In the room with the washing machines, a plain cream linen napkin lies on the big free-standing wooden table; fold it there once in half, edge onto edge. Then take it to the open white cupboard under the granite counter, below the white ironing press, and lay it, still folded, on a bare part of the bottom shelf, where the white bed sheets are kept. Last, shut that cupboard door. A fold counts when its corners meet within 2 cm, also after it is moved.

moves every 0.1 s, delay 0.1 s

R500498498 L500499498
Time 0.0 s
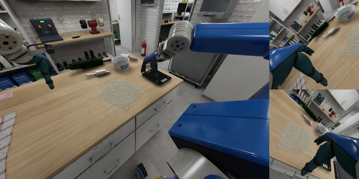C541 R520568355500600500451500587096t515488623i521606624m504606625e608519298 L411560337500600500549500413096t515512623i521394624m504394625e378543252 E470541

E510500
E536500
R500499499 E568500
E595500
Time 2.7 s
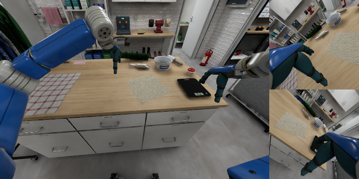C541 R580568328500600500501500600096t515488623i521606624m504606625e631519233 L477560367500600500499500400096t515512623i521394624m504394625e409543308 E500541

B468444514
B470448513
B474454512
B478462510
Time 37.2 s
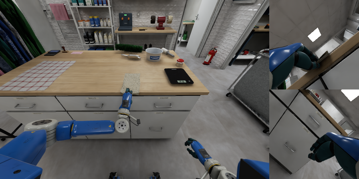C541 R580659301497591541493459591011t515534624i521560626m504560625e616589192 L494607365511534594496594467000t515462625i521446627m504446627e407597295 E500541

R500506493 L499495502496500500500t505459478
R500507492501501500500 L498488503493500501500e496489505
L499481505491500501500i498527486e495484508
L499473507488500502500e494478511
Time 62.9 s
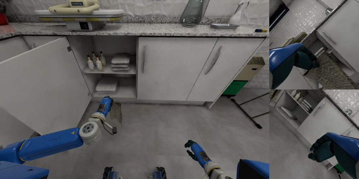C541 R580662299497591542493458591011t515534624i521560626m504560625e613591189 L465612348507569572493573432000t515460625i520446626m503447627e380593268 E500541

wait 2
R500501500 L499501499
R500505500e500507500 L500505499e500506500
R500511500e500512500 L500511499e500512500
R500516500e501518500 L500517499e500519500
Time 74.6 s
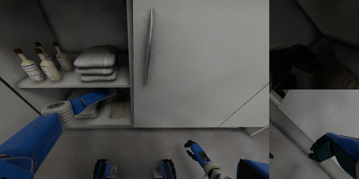C541 R579662299497591542493458591011t515534624i521560626m504560625e612591189 L464657409501599515494515401015t515468624i521438625m504438625e422586309 E500541

L500498508501500500500
L501497512i500497500m500498500
L500496515502500500500
L500493515504500500500
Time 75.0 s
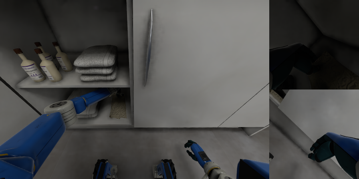C541 R579662299497591542493458591011t515534624i521560626m504560625e612591189 L464657412501599516494516402021t515471624i521435625m504435625e425586310 E500541

L499490512507500500500
L499486505511500499500
L499482496514500499500
L497481486515500499500e463511483
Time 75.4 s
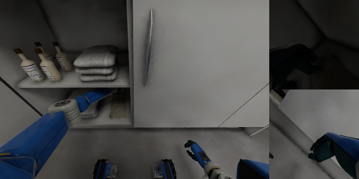C541 R579662299497591542493458591011t515534624i521560626m504560625e612591189 L464654417501597524493524403022t515471624i521434625m504435625e427586311 E500541

L495482477513500499500
L491486467508500499500
L488490458t500501500m500499500
L485495452499500500500
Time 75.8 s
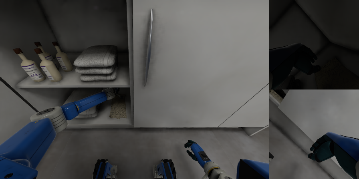C541 R579662299497591542493458591011t515534624i521560626m504560625e613591189 L462647408503592540494540409022t515471624i521434625m504435625e407591300 E500541

L485500450496501501500t500502500e461497474
L488506454494501501500e470494480
L492510462493500500500
L497514473494500500500
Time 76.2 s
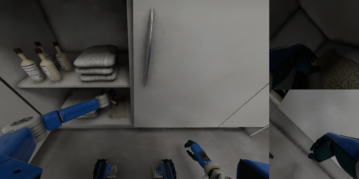C541 R579662299497591542493458591011t515534624i521560626m504560625e613591189 L457647390502593536493536407024t515473624i521434625m504434625e395590292 E500541

L501516484495500500500
L505517492
L506516497
L506514499
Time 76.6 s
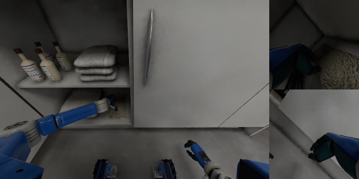C541 R579662299497591542493458591011t515534624i521560626m504560625e613591189 L457653384502595531494531405025t515473624i521434625m504434625e395592290 E500541

L504512500
L503508500
L501504500
L500499499
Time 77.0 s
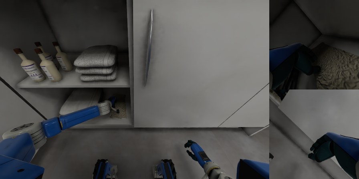C541 R579662299497591542493458591011t515534624i521560626m504560625e613591189 L459658383502595531493531405024t515473624i521434625m504434625e398595290 E500541

L500496499i500499501
L499490499t501500501
L499483499
L499478498
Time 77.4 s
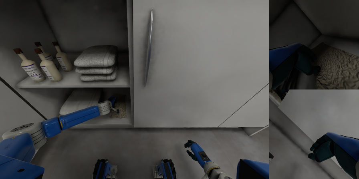C541 R579662299497591542493458591011t515534624i521560626m504560625e613591189 L459656383502595531493531405025t515473624i521433626m504434625e396594290 E500541

L499477497e492486503
L499479498
L499485498
L500491499
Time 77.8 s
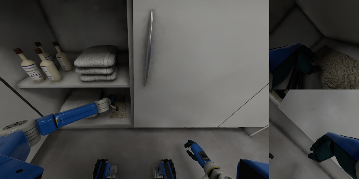C541 R579662299497591542493458591011t515534624i521560626m504560625e613591189 L458649382502595531493531405025t515473625i521433626m504434625e394590291 E500541

hold
hold
hold
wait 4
L499499495
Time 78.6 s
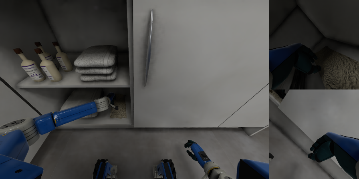C541 R579662299497591542493458591011t515534624i521560626m504560625e613591189 L458647382502595531493531405025t515473625i521433626m504434625e393589291 E500541

L498499490
L497501484
L498502481
L499507479
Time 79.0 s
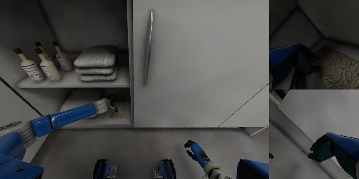C541 R579662299497591542493458591011t515534624i521560626m504560625e613591189 L458648378502595531493531405025t515473625i521433626m504434625e392589289 E500541

L501510482
L504514488
L506514494
L506515497
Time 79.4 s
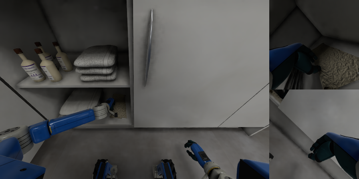C541 R579662299497591542493458591011t515534624i521560626m504560625e613591189 L458653372502595531493531405025t515473625i521433626m504434625e390592285 E500541

L505513499e506507501
L504510499e505505502
L502507500
hold
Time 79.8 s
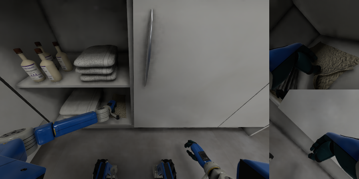C541 R579662299497591542493458591011t515534624i521560626m504560625e613591189 L460658372502595531493531405024t515472625i521433626m504434625e393596285 E500541

hold
L500497499t500501500
L499493499
L499486499
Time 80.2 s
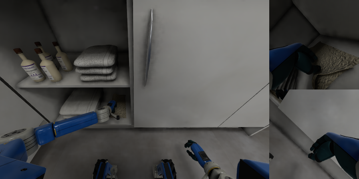C541 R579662299497591542493458591011t515534624i521560626m504560625e613591189 L460657371502595531493531405025t515473625i521433626m504434625e393596285 E500541

L498480499
L498478498
L498478498
L499483498
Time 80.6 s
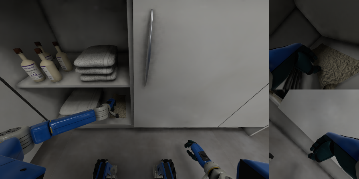C541 R579662299497591542493458591011t515534624i521560626m504560625e613591189 L460651371502595531493531405025t515473625i521433626m504434625e391593285 E500541

L499488499
L499494499
hold
hold
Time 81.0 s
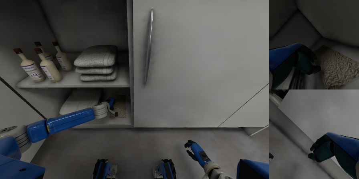C541 R579662299497591542493458591011t515534624i521560626m504560625e613591189 L459647370502595531493531405025t515473625i521433626m504434625e389591285 E500541

hold
L499499495
L497500490e495497496
L496503485
L497506484
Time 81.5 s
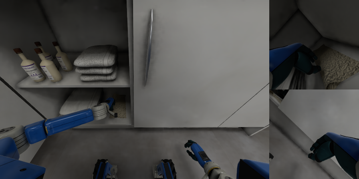C541 R579662299497591542493458591011t515534624i521560626m504560625e613591189 L458648367502595531493531405025t515473625i521433626m504434625e387590283 E500541

L500510484
L502513487
L505515491
L506516495
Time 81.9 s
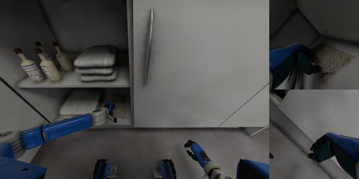C541 R579662299497591542493458591011t515534624i521560626m504560625e613591189 L459653362502595531493531405025t515473625i521433626m504434625e387594280 E500541

L505514498
L503512499
L503507500
L502504500
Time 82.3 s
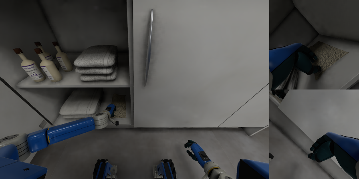C541 R579662299497591542493458591011t515534624i521560626m504560625e613591189 L460658362502595531493531405025t515473625i521433626m504434625e389597279 E500541

L500500500
L500497499
L500491499
L500484499i500501500e496491503
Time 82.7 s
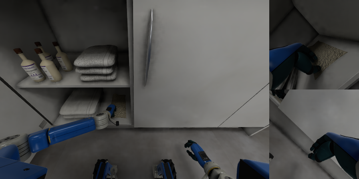C541 R579662299497591542493458591011t515534624i521560626m504560625e613591189 L461658362502595531493531405024t515473625i521433626m504434625e390597279 E500541

L499476497503500500500t500499500e492488501
L498471493505500500500i500502500
L498466486509500500500t500493499i500505499m500502500
L497464481512500499500t500495500i500506500m500504501
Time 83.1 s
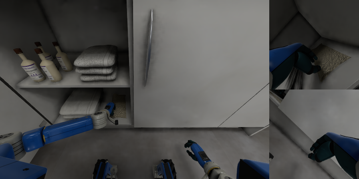C541 R579662299497591542493458591011t515534624i521560626m504560625e613591189 L460647359502593536493536407021t515471624i521435626m504434625e386593278 E500541

L498463476516500499500i500504500m500504500
L500462473518499499500t500497500i500505500m500505500
L505461473520498499500i500502500e493506480
L510462475520498499500t500492498i500506498m500503499
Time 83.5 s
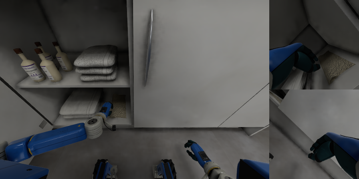C541 R579662299497591542493458591011t515534624i521560626m504560625e613591189 L460634352503585553495553416012t515466624i521441626m504439625e382593271 E500541

L515466479518497499500t500496500i500505500m500505500
L517470484515497499500
L515478489511497500500t500499501i500503501m500504501
L510485493507498500500t500497500i500504500m500505500
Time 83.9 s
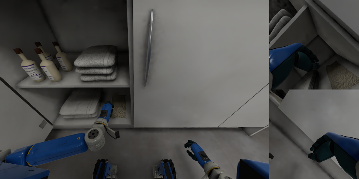C541 R579662299497591542493458591011t515534624i521560626m504560625e613591189 L465621345502570571498571430002t515462624i521446626m504444625e383599267 E500541

L505492496504499500500t500496500m500505500
Lt500496499i500503499m500502499
Lt501488496i499510497m500504498
Lt503476490i498517493m501508496
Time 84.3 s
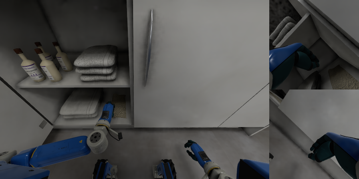C541 R579662299497591542493458591011t515534624i521560626m504560625e613591189 L467619344501567574499574433000t515459624i521448626m504448625e385602267 E500541

Lt502483493i499513494m501505497
Lt501493498i498506498m500502500 B497500501
Lt501500500i498499500m499499501 B487499504
Lt500499499 B473499508
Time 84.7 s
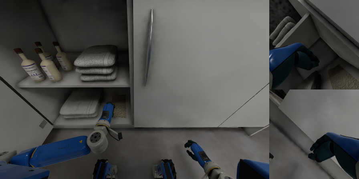C541 R579662299497591542493458591011t515534624i521560626m504560625e613591188 L467619343501567574499574433000t514457624i521449626m504450625e385602266 E500541

Lt500499499 B459498512
B449498515
Lt501497499m501501500 B441497517
B436497519
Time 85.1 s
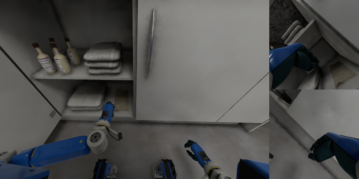C541 R579662299497591542493458591011t515534624i521560626m504560625e613591191 L467619343501567574499574433000t514459624i521451625m504450625e386602271 E500541

B437496519
Li501500500 B438496518
Li501499500 B445497516
B454498514
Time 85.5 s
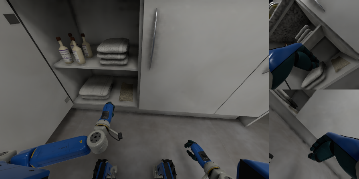C541 R579662299497591542493458590011t515534624i521560626m504560625e613591189 L467618344501567575499575433000t514460624i522451625m505451625e385602267 E500541

Lt500497499 B467499510
B481499505
B492500505
B492503516
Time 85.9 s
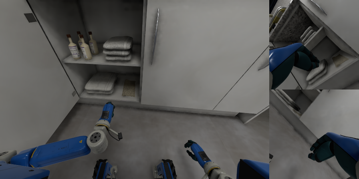C541 R579662299497591542493458591011t515534624i521560626m504560625e613591189 L467619344501567574499574433000t514460624i522451625m505451625e385602267 E500541

B484507533
B473510549
B466511560
B463511565
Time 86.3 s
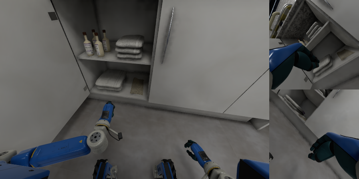C541 R579662299497591542493458591011t515534624i521560626m504560625e613591188 L467619344501567574499574433000t514460624i522451625m505451625e387602271 E500541

B465511565
B469510557
B476508546
B485505528
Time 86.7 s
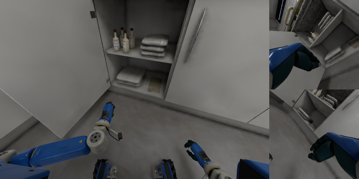C541 R580661299497591542493458591011t515534624i521560626m504560625e613591189 L467619344502567575499575433000t514460624i522451625m505451625e386602267 E500541

hold
hold
hold
Li500498500
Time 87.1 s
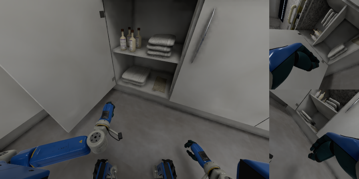C541 R579662299497591542493458591011t515534624i521560626m504560625e613591189 L467619344501567574499574433000t514460624i522451625m505451625e385602267 E500541

hold
Lt500498498
hold
Li501498500
Lt500497499
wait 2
Le501505495
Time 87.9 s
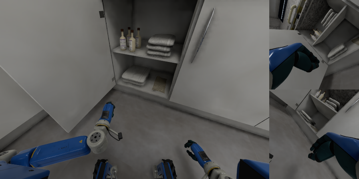C541 R579662299497591542493458591011t515534624i521560626m504560625e613591189 L467619344501567574499574433000t514460623i522452625m505451625e385602267 E500541

Le506516483
Li500498500e511526472
Le516531465
Le519531464
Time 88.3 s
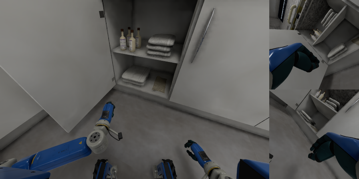C541 R579662299497591542493458591011t515534624i521560626m504560625e613591189 L467619344501567574499574433000t514460623i522452625m505451625e389610258 E500541

Le523530463
Le527528463
Le531527463
L498499499e528522467
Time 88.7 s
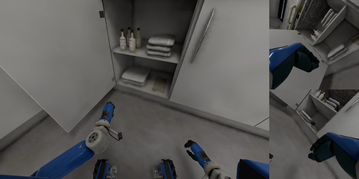C541 R579662299497591542493458591011t515534624i521560626m504560625e613591189 L467619344501567574499574433000t514460623i522452625m505451625e396619247 E500541

L493499497e512510475
L484498493501501500500e492496481
L472497488501503500500
L460498484501504500500
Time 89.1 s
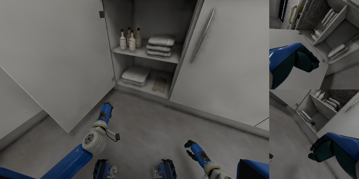C541 R579662299497591542493458591011t515534624i521560626m504560625e613591189 L461618341502567575498575433000t514460623i522452625m505451625e397621235 E500541

L451497480501504500500
L444497477501504500500e460453451
L442497476501505500500e467450447
L442497476501505500500e479452445
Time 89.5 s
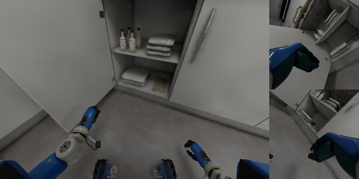C541 R579662299497591542493458591011t515534624i521560626m504560625e613591189 L441618333507566575494575435000t514460623i522452625m505451625e382604217 E500541

L441497476501505500500e495463442
L441496476502505500500e512477442
L441496476502505500500e527494445
L441496476501505500500e536507454
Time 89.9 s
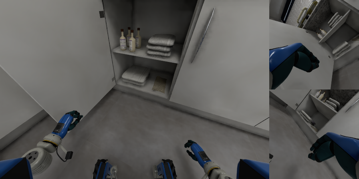C541 R579662299497591542493458591011t515534624i521560626m504560625e613591189 L419616325513564576489577437000t514460623i522452625m505451625e384594195 E500541

L440495476500506500500e536513466
L441492476500508500500
L442491477500510500500
L442490480501511500500
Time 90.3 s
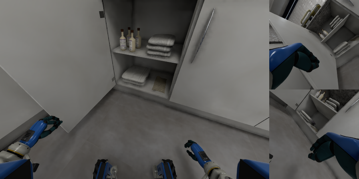C541 R580662299497591542493458591011t515534624i521560626m504560625e613591189 L399615316519565574484576437000t514460623i522452625m505451625e394597186 E500541

L444488489501511500500
L445488500500512500500
L445488513500513500500
L448488523500513500500
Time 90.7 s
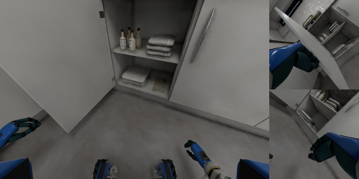C541 R580662299497591542493458591011t515534624i521560626m504560625e613591189 L374610314532564570473577442000t514460623i522452625m505451625e386596196 E500541

L458489531500513500500e466494559
L472490536499511501500e473493558
L490491540500508501500
L506492542500506501500
